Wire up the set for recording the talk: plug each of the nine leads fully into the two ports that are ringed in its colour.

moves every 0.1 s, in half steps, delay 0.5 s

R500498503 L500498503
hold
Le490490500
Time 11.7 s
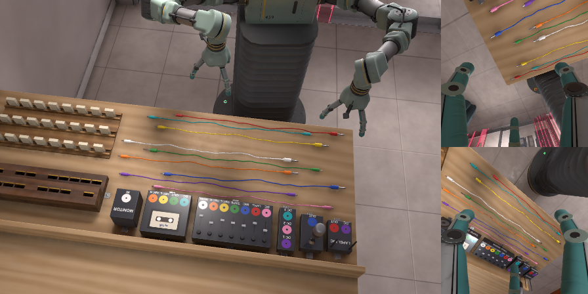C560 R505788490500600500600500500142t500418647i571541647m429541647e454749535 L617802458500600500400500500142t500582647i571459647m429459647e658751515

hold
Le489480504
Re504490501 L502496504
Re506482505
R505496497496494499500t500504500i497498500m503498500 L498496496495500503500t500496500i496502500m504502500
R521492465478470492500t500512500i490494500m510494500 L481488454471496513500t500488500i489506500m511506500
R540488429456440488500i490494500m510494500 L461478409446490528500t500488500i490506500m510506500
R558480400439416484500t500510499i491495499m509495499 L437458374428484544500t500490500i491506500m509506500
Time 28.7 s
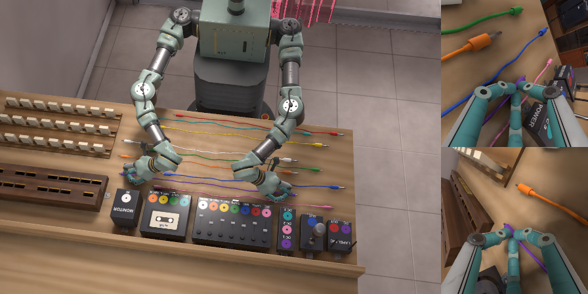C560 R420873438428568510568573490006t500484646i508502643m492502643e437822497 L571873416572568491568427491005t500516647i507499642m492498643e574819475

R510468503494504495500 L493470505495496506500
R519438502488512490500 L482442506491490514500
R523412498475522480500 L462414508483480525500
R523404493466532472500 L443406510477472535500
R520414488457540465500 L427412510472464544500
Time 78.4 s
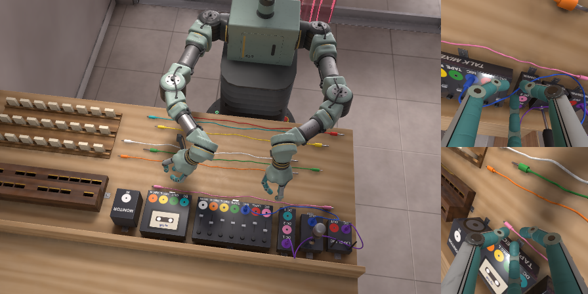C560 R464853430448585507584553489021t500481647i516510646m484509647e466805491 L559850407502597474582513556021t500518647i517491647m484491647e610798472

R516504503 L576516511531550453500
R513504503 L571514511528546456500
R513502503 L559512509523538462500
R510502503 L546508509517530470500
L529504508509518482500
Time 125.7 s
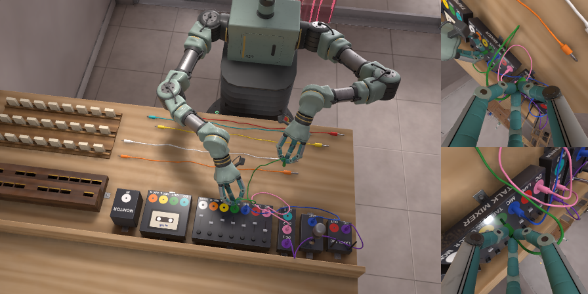C560 R520850399527574438527433431009t500480647i509502644m491501644e463816492 L566831430468576444536565567004t500515646i507499643m493499643e651791485

R498526506
R498528506
R496534505m510496495
R496538505
R497538503i490494494
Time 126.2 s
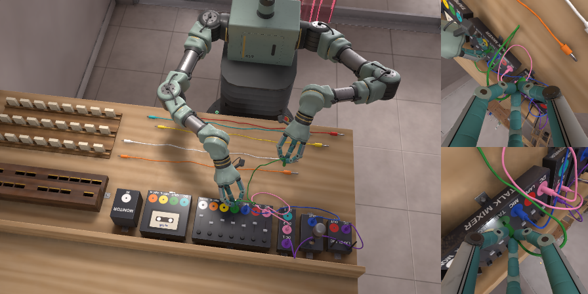C560 R520853399527574438527432432009t500480647i508502645m491502645e463818492 L566830430468576443536565567004t500515646i507499643m493499643e651791485

hold
hold
R497522503i490493494m509493494
hold
hold
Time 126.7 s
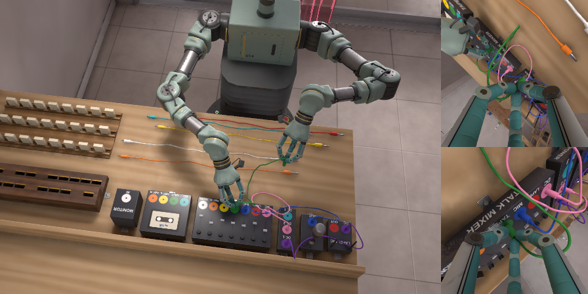C560 R520856400527573437527432432011t500480647i508505645m491505645e462821493 L566830430468576443536565567004t500515646i507499643m493499643e651792485

R499506502t500501500i510504502m492503502 L486494499
R497492503i511504502m491504502 L473490499
R495480506i512504503m490504503 L456486498
R493466515i509502502m493502502 L446482497
R485444531i501500500m500500501 L433478500
R472432547502496504500i497499500m502499500 L426474499
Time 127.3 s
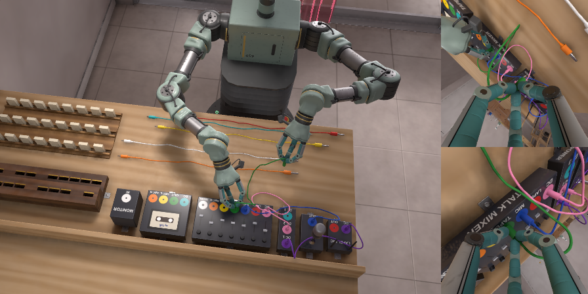C560 R520857400527572437527431433012t500480647i508506645m490506645e462822493 L566830430468576443536565567004t500515646i507499643m493499643e651792485

R441430560510486516500i496499499m503499499 L417474497
R408440569522474530500m502499499 L413474496
R380456578532464544500 L411472495
R365468584537456553500 L409472495
R357474585540452556500 L409472495499500502500
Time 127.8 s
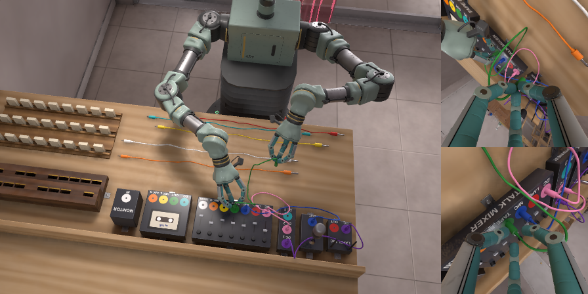C560 R519853402527574438527432432026t500481647i520510647m481510647e461819493 L557828429468576444536565567004t500515646i507499643m493499643e644789482

R355478586541450557500 L410472497
R354478585543450558500 L411472495
R357480585542450560500 L411472495
R355480583542450560500 L411472495
R357480585542452560500 L413472496
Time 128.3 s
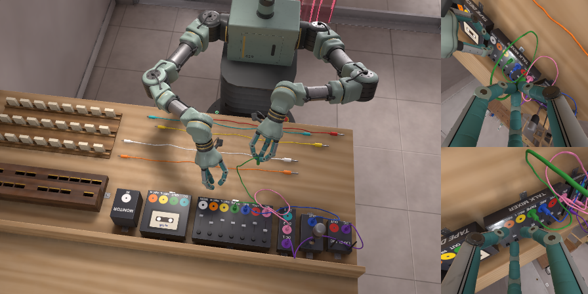C560 R500844416518587455554453430022t500481647i517509646m484509647e450808499 L540823428468576444536565567004t500515646i507499643m493499643e629784478

R355480583542452560500 L420474497
R357482585540452558500 L427476498
R362484581539454557500 L437480498
R372484579537456553500 L446482497
R395486566532464546500 L456484498
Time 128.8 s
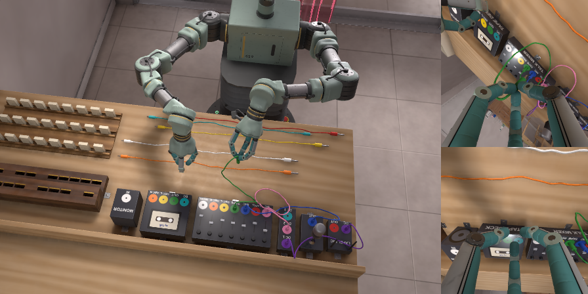C560 R471841433493598483585497447022t500481647i517509646m484509647e445798505 L522818427468576444536565567004t500515646i507499643m493499643e611780477

R417488551525472536500e479482526 L467486499
R449492534517482524500 L479490501
hold
hold
hold
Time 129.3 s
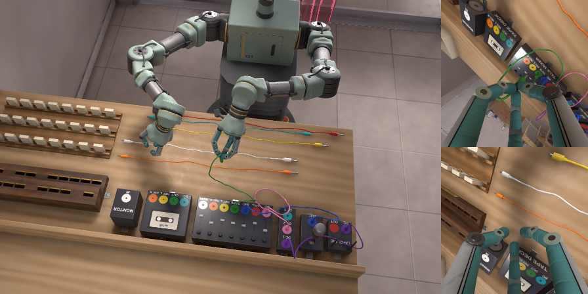C560 R443838450459591501589540480022t500481647i517509646m484509647e438792512 L508815427468576443536565567004t500515646i507499643m493499643e596779478

hold
hold
hold
R504496501 L505496504
R506496502
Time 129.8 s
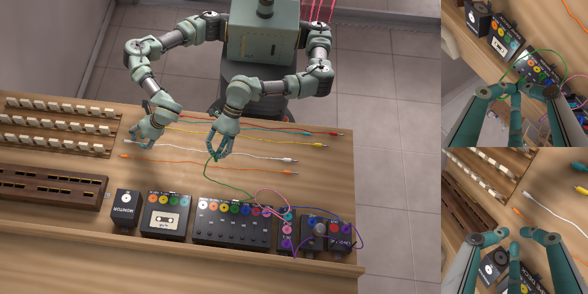C560 R434837455447585504585553493022t500481647i517509646m484509647e434789516 L504814426468576443536565567004t500515646i507499643m493499643e591778479

hold
hold
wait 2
B500499500
B500491500
B500477500
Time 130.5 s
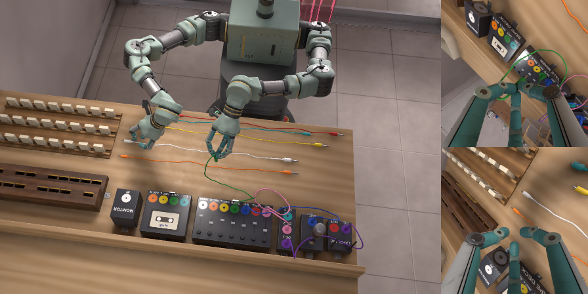C560 R434837455447585504585553493022t500481647i517509646m484509647e435789516 L504814426468576443536565567004t500515646i507499643m493499643e591778479

B500462501
B499450501
B499444500
B499444500
B500450500
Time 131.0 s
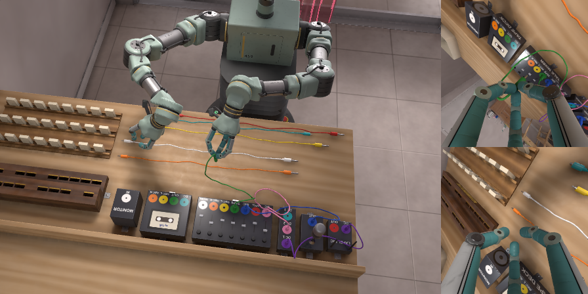C560 R434836455447585504584553493022t500481647i517509646m484509647e434789516 L504813426467576443535565567004t500515646i507499643m493499643e590778479

B500460500
B500475500
hold
hold
hold
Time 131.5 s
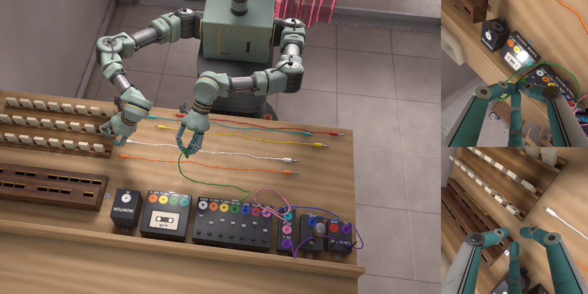C560 R407837459448585504585552493022t500481647i517509646m484509647e410789520 L477814431468576443536565567004t500515646i507499643m493499643e567778482

hold
hold
hold
hold
R506494502500500500500
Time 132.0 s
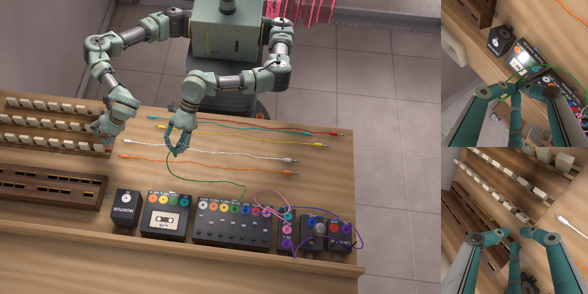C560 R399837460447585504585553493022t500481647i517509646m484509647e400788521 L469814431468576443536565567004t500515646i507499643m493499643e557778484

hold
hold
hold
hold
hold
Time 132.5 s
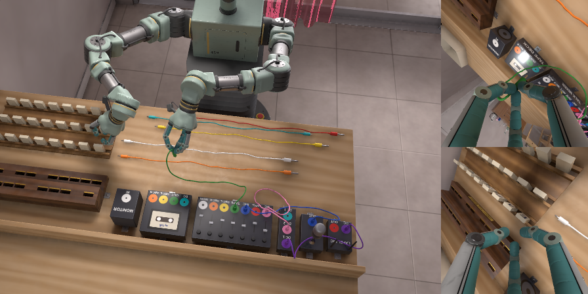C560 R399837460447585504585553493022t500481647i517509646m484509647e399789521 L469814431468576443536565567004t500515646i507499643m493499643e556778484

L501522486
L499548466
L495574434
L490584407
L488586395
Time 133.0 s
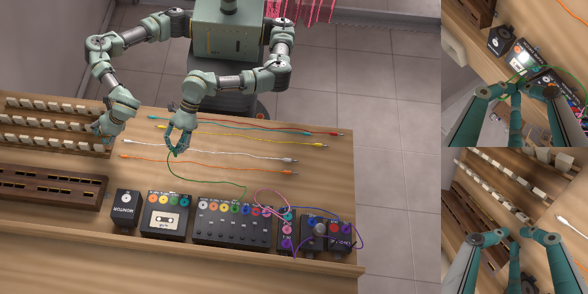C560 R399837460448585504585553493022t500481647i517509646m484509647e399789521 L469814431468576443536565567004t500515646i507499643m493499643e556778484

L491586397
L495588421
L499592448
L500588472
L501580486
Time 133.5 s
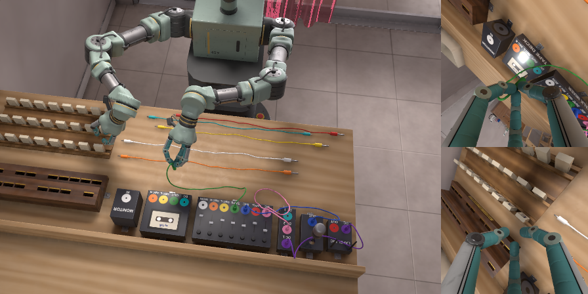C560 R400837460447585504585553493022t500481647i517509646m484509647e399789521 L468824421468576444536565567004t500515646i507499643m493499643e553786481

L501554496
hold
hold
hold
hold
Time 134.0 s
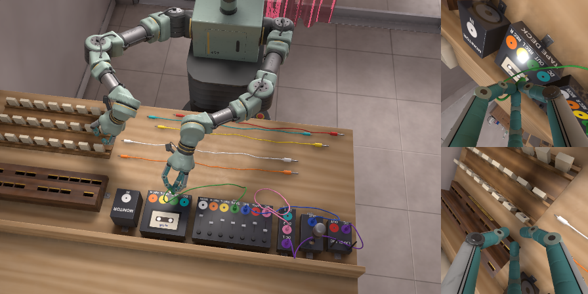C560 R399837460447585504585553493022t500481647i517509646m484509647e399789521 L466842407468576444536565567004t500515646i507499643m493499643e544801480

hold
L503498503
L504502501493500505500
R503496503 L505508504488500508500e522508492
L506514505488502508500
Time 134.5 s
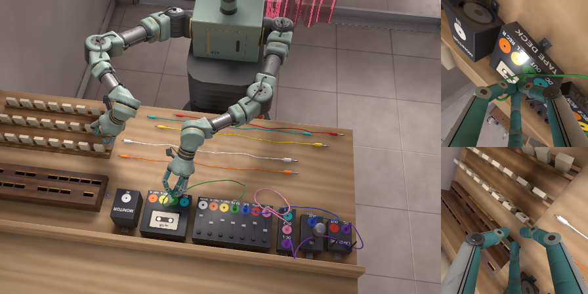C560 R399837460447585504585553493022t500481647i517509646m484509647e399789521 L466848407468576443536565567004t500515646i507499643m493499643e544806480

L505516507
L502514507
L502512504499500502500
L503508500
L504506498
L506506499
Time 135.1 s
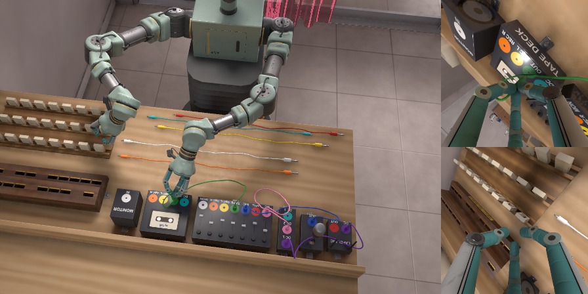C560 R400837460448585504585553493022t500481647i517509646m484509647e399789521 L466849407465572440534569564004t500515646i507499643m493499643e547806479

L503506505
hold
hold
hold
hold
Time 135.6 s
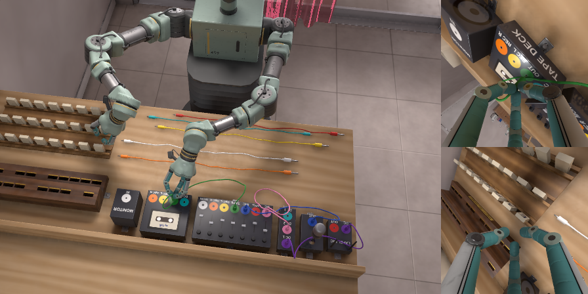C560 R400837460448585504585553493022t500481647i517509646m484509647e399789521 L466852406465571439533570563004t500515646i507499643m493499643e548808479

L502508504
L503514505
L503520505
L505524507
L505524507
L505528507m509504495
L505532507i490505494
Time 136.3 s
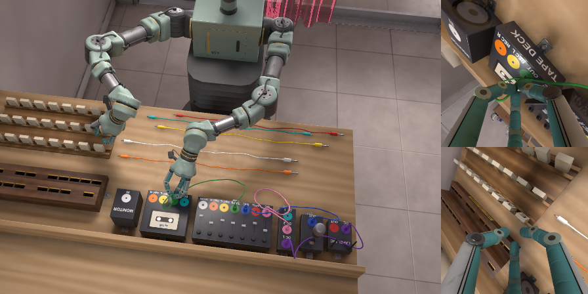C560 R400837460447585504585553493022t500481647i517509646m484509647e399789521 L466852407464571439533571563004t500515646i507498643m493498643e548808478

L503534505i491507494m509506494
L505532504
hold
hold
hold
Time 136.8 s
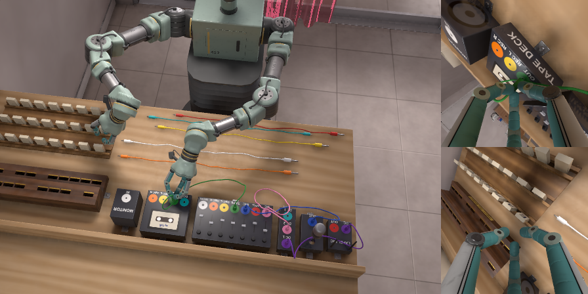C560 R400836461447585504585553493022t500481647i517509646m484509647e399789521 L466854407464570439533571562006t500515646i507495643m492495643e549810478

L504528501
L503530503
L505532504
L505530504
L506530502
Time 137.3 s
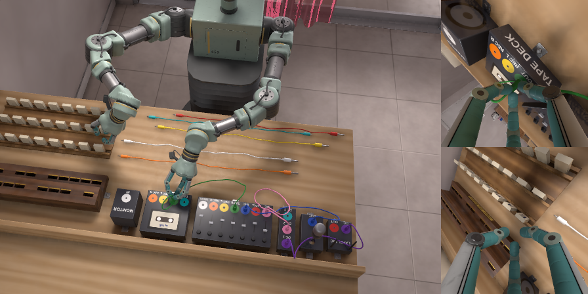C560 R400836461447585504585553493022t500481647i517509646m484509647e400789521 L467856408463569438532572561010t500515646i508492644m491492644e550811478

hold
Li491509494
hold
hold
L503508500i495505498m505505497
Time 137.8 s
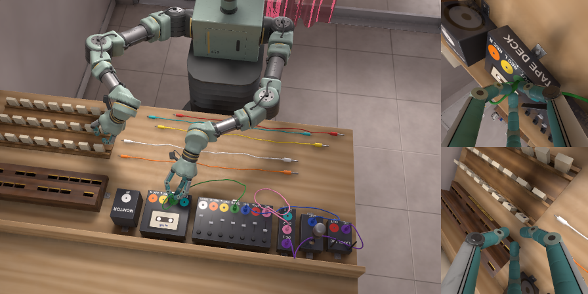C560 R400837461447585504585553493022t500481647i517509646m484509647e400789521 L467856408463569438532572561011t500515646i509491644m491492644e550811478

L501490498507498495500i499500500m500501500
L500486497508498493500t500502500i501500500m498500500
L498484496509496492500t500503500i502499500m497499500
L498486496508496491500t500505500i503498500m496497500
L498488496506496492500t500509500i509495501m491495501
L498490496t500509500i511496502m490496502
L498494496503500497500i509498502m491498502
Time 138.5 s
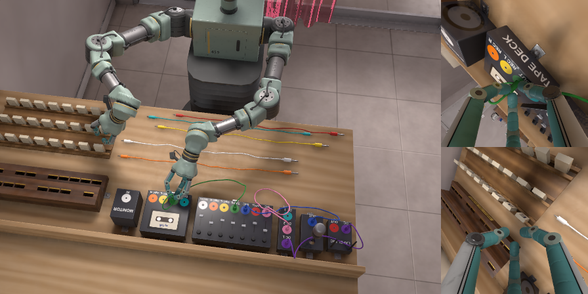C560 R400837460447585504585553493022t500481647i517509646m484509647e400789521 L467857409464570439533571562013t500515646i510489644m491491644e550811478

L499498494
L498502496m497500501
L500504497i501500500
L503504497i501500500
L508502496
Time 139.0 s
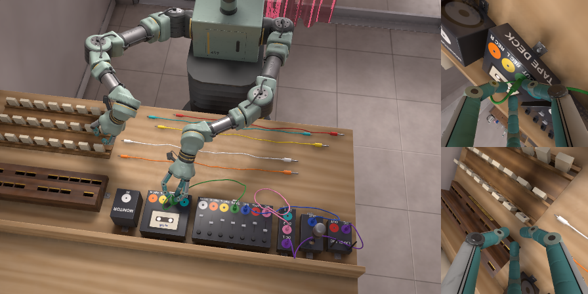C560 R400837460447585504585553493022t500481647i517509646m484509647e399789521 L466855407469575441535566566029t500524646i518487645m483487645e544809480

L514500496
L518500494
L521500494
L522498492
L522498492t500501501
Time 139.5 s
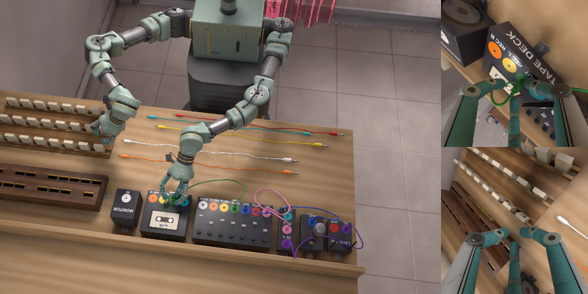C560 R400837460447585504585553493022t500481647i517509646m484509647e399789521 L465856406469576442536565567037t500527646i522486646m477487646e542810480

L518496494
L511496499
L503490505
L494488513
L489488520t500501500
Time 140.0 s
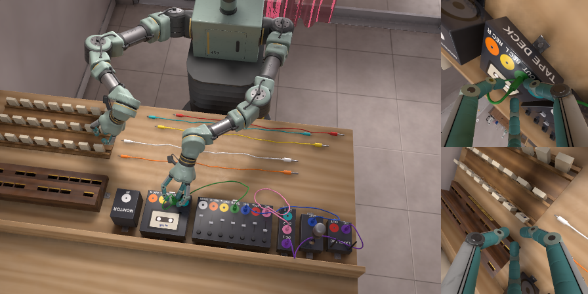C560 R399837460448585504585553493022t500481647i517509646m484509647e399789521 L467856404469575442536566567037t500526646i523486646m477487646e543810480

L485494524
L487498523
L489500517
L494498511
hold
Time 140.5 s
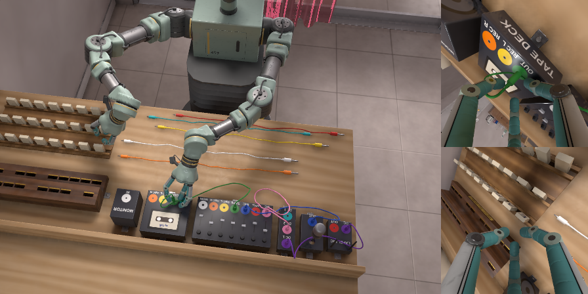C560 R400837460447585504585553494022t500481647i517509646m484509647e399789521 L469856403470576442536566567038t500527647i523486646m477487646e544810480

hold
hold
Lt500492500i492505500m509505500
Li484510496m517510494
Li480512489m520512489
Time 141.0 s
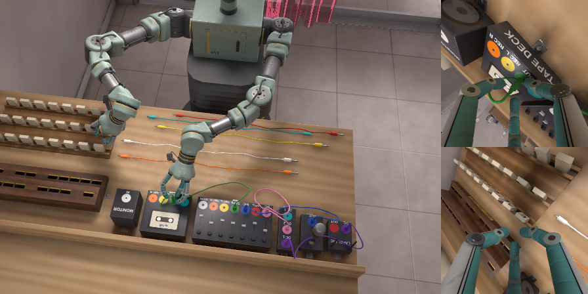C560 R400837460447585504585553493022t500481647i517509646m484509647e399789521 L466855406470575442536566567038t500527647i523486646m477487646e543810480

Li480512488m520511488
Lt500499500i481511486m518510486
Li481509486m519509485
Li481508486
Lt500498499i481507486m519506486
hold
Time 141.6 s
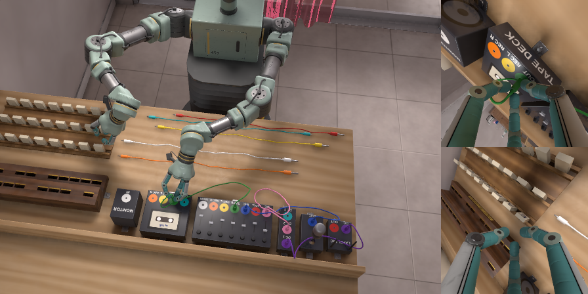C560 R400837460447585504585553493022t500481647i517509646m484509647e399789521 L466855407469575442536566567013t500520647i511494643m491495642e543810480

Lt500497498
Lt500496498
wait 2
L502500507502500501500
L502504507
L502508507
L502516510e496510502
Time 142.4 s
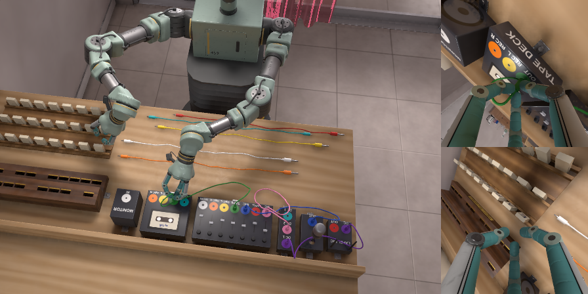C560 R400837460447585504585553493022t500481647i517509646m484509647e399789521 L466855406470575442536566566008t500519646i509497641m492498640e543810480

L504522511e497508500
L504528511e502514501
L504532511t500503502
L502536510t500505503
L504536508t500503502m516508489
hold
Lt500499499i484510489
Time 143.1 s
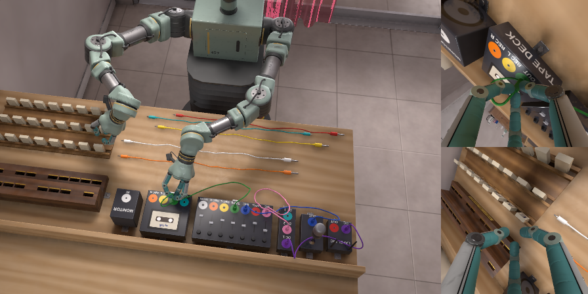C560 R400837460447585504585553493022t500481647i517509646m484509647e399789521 L466855406469575442535566566008t500517646i509496641m492497640e543809480

hold
hold
hold
L500522503
L499512502
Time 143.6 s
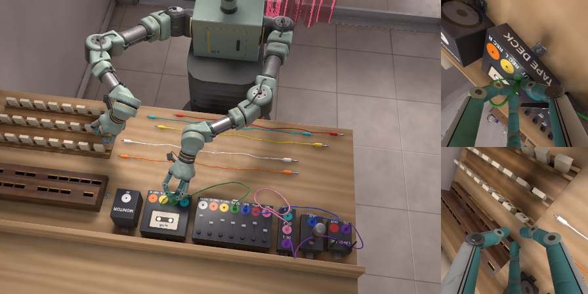C560 R400836461447585504585553493022t500481647i517509646m484509647e399789521 L466856407469574441535567566013t500520648i509492641m492493640e544810480

L500504500
L500496500
L499492502
L500488503
L502484504t500499500
L502480504t500498499m515506490
L502478504t500496498i484506489
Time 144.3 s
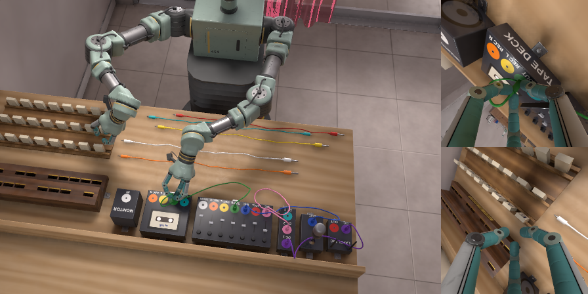C560 R400837460447585504585553493022t500481647i517509646m484509647e399789521 L466856407469575441535566566012t500520647i509493641m492494640e543810480

L503474505t500494498i484506489m514505491
L502472507t500492497
L504470508t500491497i485505490
L505474507
L506482505
